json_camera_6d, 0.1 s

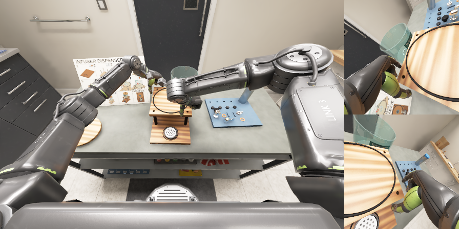R 81 -26 585, 1 61 79, 72 -56 41, 51, tips 15 2 124, 15 92 125, 6 43 74, -10 40 65, -22 39 59. L -93 -159 706, 1 61 79, -73 55 -41, 51, tips 15 -2 124, 15 -92 125, 6 -43 74, -10 -41 66, -22 -40 59. Base. Head 0 52. Camera 601, 0 -62 -79
{"right": {"position": [0.081, -0.026, 0.585], "rotation": [-0.695, -0.567, 0.443, 0.719, -0.557, 0.415], "gripper": 0.051, "thumb": [0.015, 0.002, 0.124], "index": [0.015, 0.092, 0.125], "middle": [0.006, 0.043, 0.074], "ring": [-0.010, 0.040, 0.065], "little": [-0.022, 0.039, 0.059]}, "left": {"position": [-0.093, -0.159, 0.706], "rotation": [0.684, 0.574, -0.449, -0.729, 0.545, -0.413], "gripper": 0.051, "thumb": [0.015, -0.002, 0.124], "index": [0.015, -0.092, 0.125], "middle": [0.006, -0.043, 0.074], "ring": [-0.010, -0.041, 0.066], "little": [-0.022, -0.040, 0.059]}, "base": [0.000, 0.000, 0.000], "head": [0.001, 0.899]}

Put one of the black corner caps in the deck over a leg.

{"right": {"position": [0.078, -0.050, 0.570], "rotation": [-0.763, -0.515, 0.390, 0.646, -0.605, 0.464], "gripper": 0.051, "thumb": [0.015, 0.002, 0.124], "index": [0.015, 0.092, 0.125], "middle": [0.006, 0.043, 0.074], "ring": [-0.010, 0.040, 0.066], "little": [-0.021, 0.039, 0.059]}, "left": {"position": [-0.093, -0.166, 0.697], "rotation": [0.684, 0.575, -0.449, -0.729, 0.546, -0.413], "gripper": 0.051, "thumb": [0.015, -0.002, 0.124], "index": [0.015, -0.092, 0.125], "middle": [0.006, -0.044, 0.073], "ring": [-0.010, -0.041, 0.065], "little": [-0.021, -0.039, 0.059]}, "base": [0.000, 0.000, 0.000], "head": [0.000, 0.898]}
